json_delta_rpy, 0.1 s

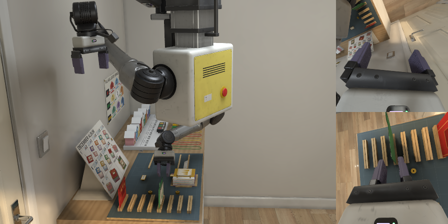R 189 -6 125, -41 64 -64, 84 54 0, 30. L 140 390 671, -3 -2 -100, -1 100 -1, 94. Base. Camera -829 1178 855, 61 -74 -27, -78 -63 -3

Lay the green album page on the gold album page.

{"right": {"position": {"x": -5.1, "y": 7.6, "z": -7.4}, "grip": 0.23}}
